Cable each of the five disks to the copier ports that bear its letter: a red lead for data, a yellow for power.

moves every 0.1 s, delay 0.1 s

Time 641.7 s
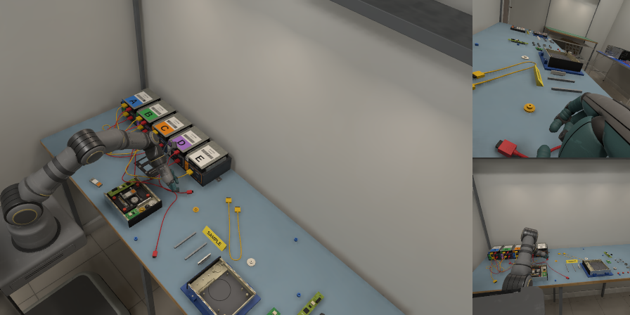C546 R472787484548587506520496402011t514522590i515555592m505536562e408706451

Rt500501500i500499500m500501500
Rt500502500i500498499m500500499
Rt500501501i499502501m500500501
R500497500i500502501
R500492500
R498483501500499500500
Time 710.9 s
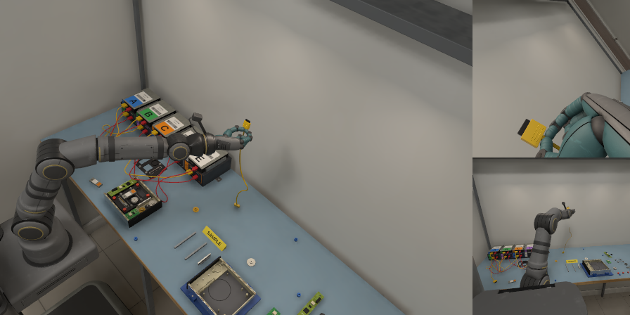C546 R527681460558505581581500442000t515531591i516542592m505538553e403681415

R486483519501509498500
R481483521501511498500
R476482524502512497500t500505498i500495497m500500501
R471481527502514496500t500506497
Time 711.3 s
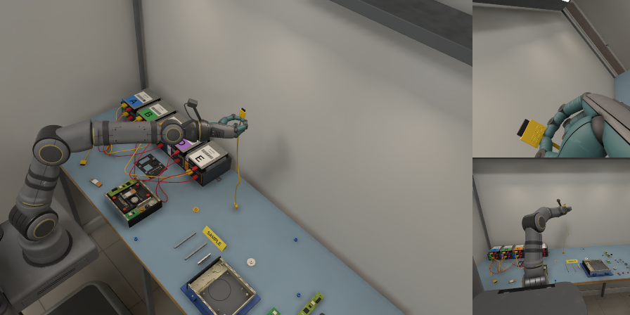C546 R523677465565504576576501435000t516530591i517542592m505538554e397682429

R468480528503515495500i500494496m500500499
R467481528503515495500t500507496i501493495
R468483527503514496500t500508496i501492495
R470486525502513496500t500509495e479519528
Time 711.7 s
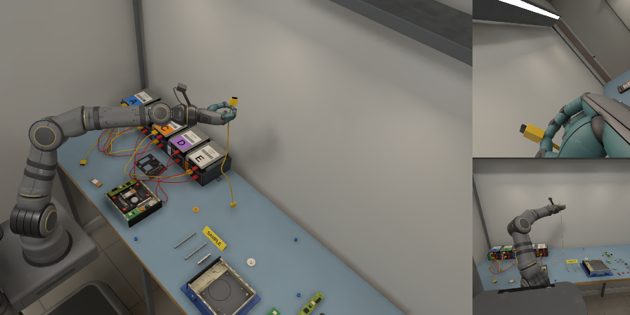C546 R515672473575500566566500425000t515531591i516542592m505538553e387688445

R474489523502512497500i502492494e484515520
R479491519502511497500t500507496i501493495e490512514
R484493515502509498500t500505498i501495497e494509510
R488495511501507499500t500504498e496506506
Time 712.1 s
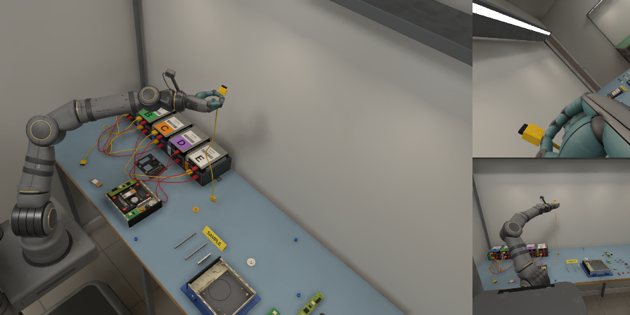C546 R507668480583496556556500417000t515531591i517542592m505538553e381693452

R492497507501505499500m500500501e498502503
R495498504e499500500
R498499503e500499499
Rm500500501
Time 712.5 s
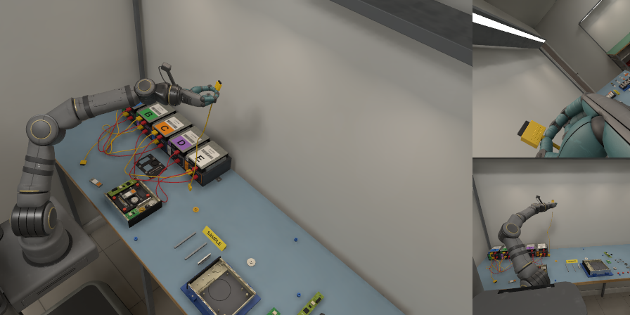C546 R503667483586495550550500414000t515530591i516542592m505538554e380694454

hold
hold
hold
hold
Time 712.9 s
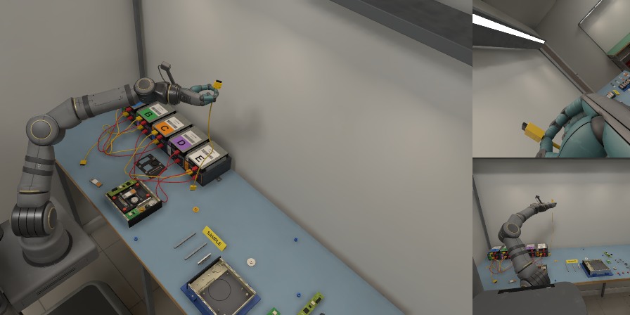C546 R503667484586494550550500413000t515530591i516542592m505537554e380694453

hold
hold
hold
hold
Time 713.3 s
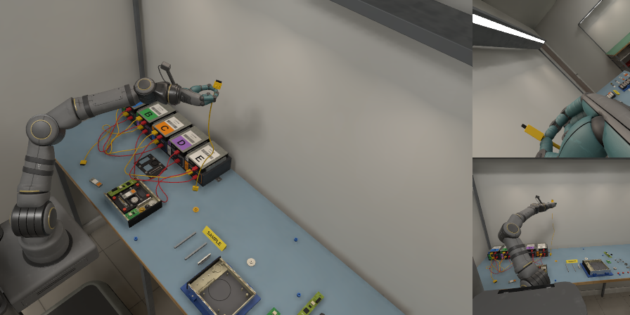C546 R503667484586494550550500413000t515530591i516542592m505537554e380694453

hold
hold
hold
hold
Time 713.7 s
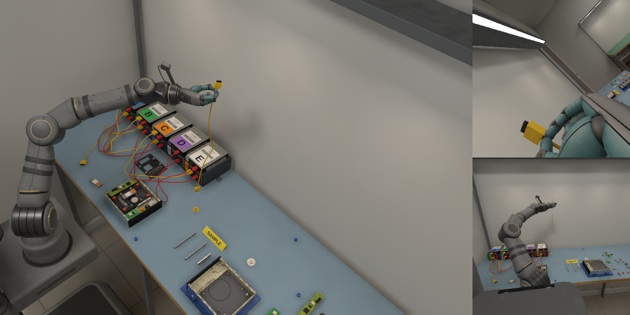C546 R503667484586494550550500413000t515530591i516542592m505537554e380694453

hold
hold
hold
hold
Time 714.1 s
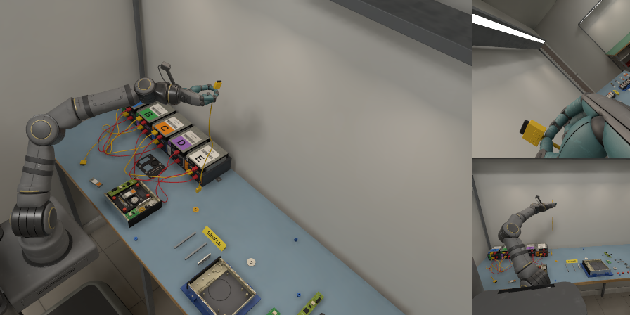C546 R503667484586494550550500413000t515530591i516542592m505537554e380694453

hold
hold
hold
hold
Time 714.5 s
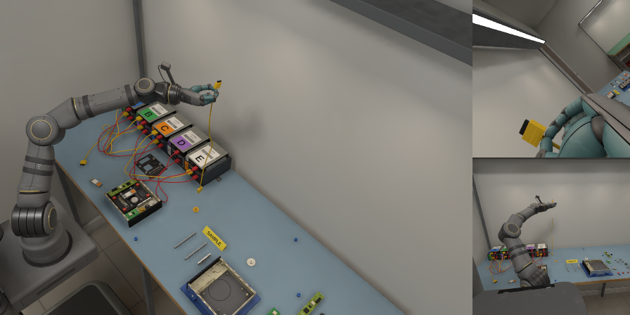C546 R503667484586494550550500413000t515530591i516542592m505537554e380694453

hold
hold
hold
hold
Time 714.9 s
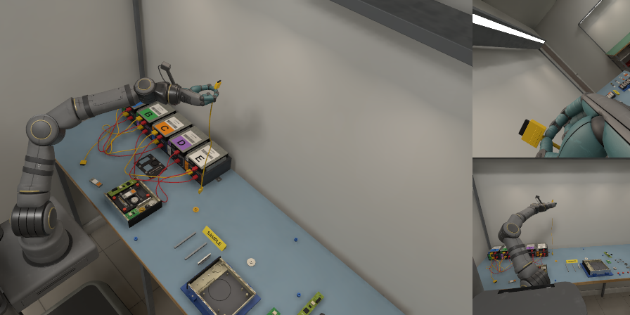C546 R503667484586494550550500413000t515530591i516542592m505537554e380694453

hold
hold
hold
hold
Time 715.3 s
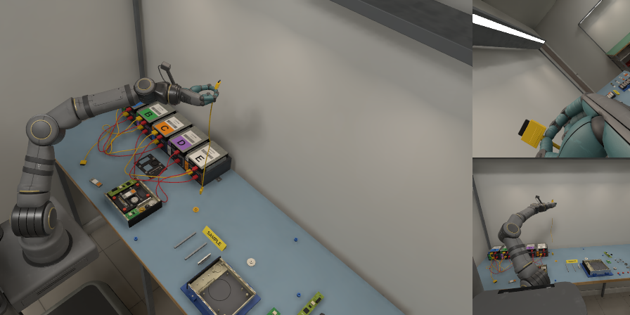C546 R503667484586494550550500413000t515530591i516542592m505537554e380694453

hold
hold
hold
hold
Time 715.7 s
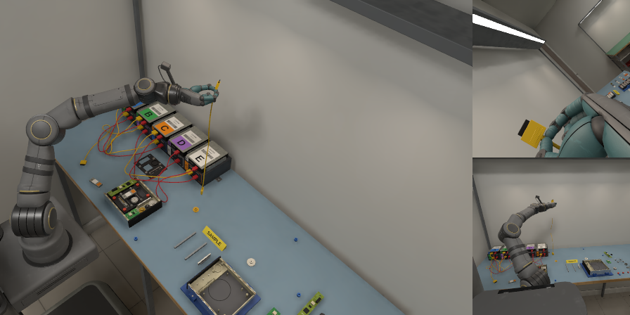C546 R503667484586494550550500413000t515530591i516542592m505537554e380694453

hold
hold
hold
hold
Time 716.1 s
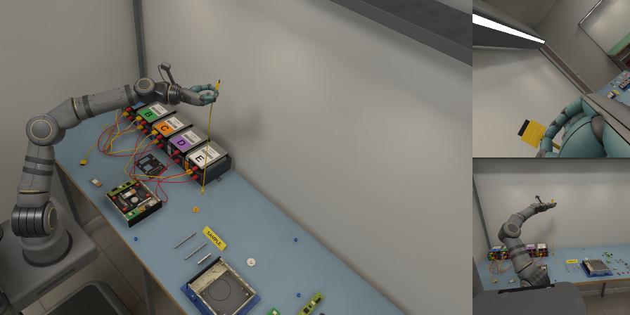C546 R503667484586494550550500413000t515530591i516542592m505537554e380694453

hold
hold
hold
hold
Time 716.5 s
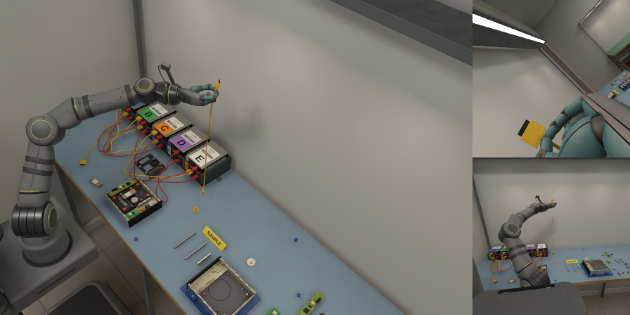C546 R503667484586494550550500413000t515530591i516542592m505537554e380694453

hold
hold
hold
hold
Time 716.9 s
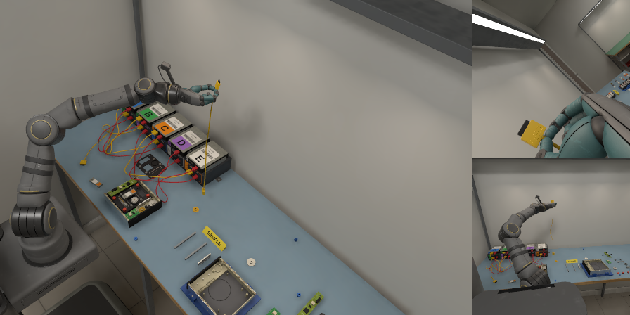C546 R503667484586494550550500413000t515530591i516542592m505537554e380694453

hold
hold
hold
hold
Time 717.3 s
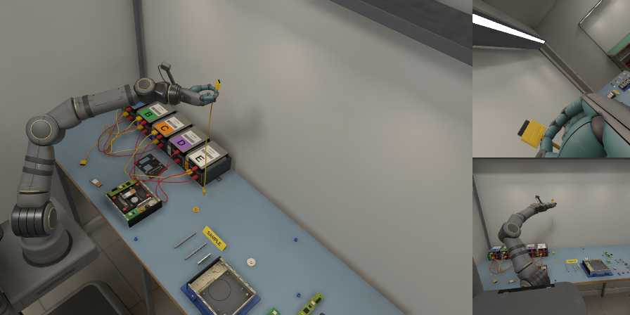C546 R503667484586494550550500413000t515530591i516542592m505537554e380694453

hold
hold
hold
hold
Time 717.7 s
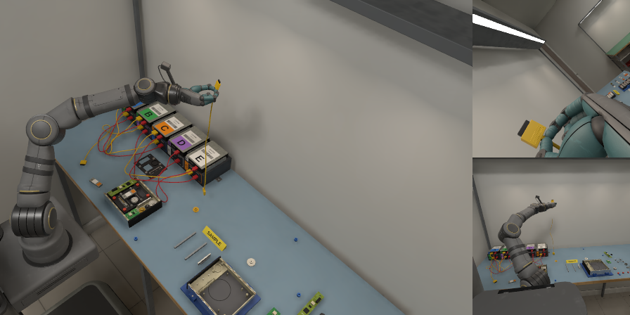C546 R503667484586494550550500413000t515530591i516542592m505537554e380694453

hold
hold
hold
hold
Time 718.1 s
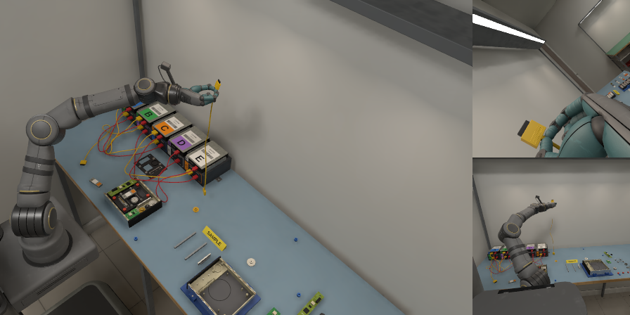C546 R503667484586494550550500413000t515530591i516542592m505537554e380694453

hold
hold
R502499500500500501500
R505497502500498502500e507493492
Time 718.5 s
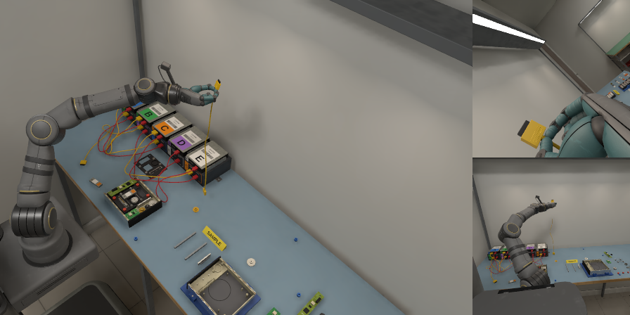C546 R503667484586494550550500413000t515530591i516542592m505537554e380694453

R508495503500497503500e512490488
R513491506499495503500e519488483
R517489508498493503500e525489481
R522488510497491501500e529492483
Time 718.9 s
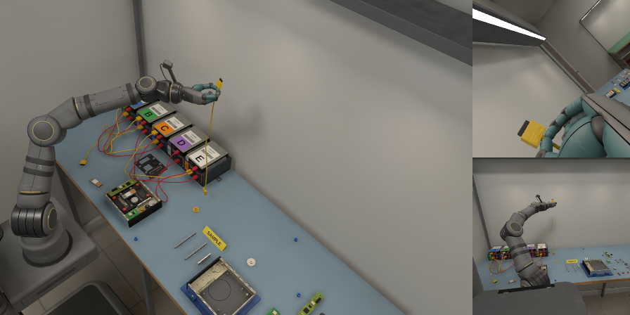C546 R505666485585496552552501415000t515530591i516542592m505537554e383692451

R523491511497490498500e527497488
R515502508499494496500t500505498e514501497
R505515504501498496500t500506497e497503505
R494525500502503498500t500505498
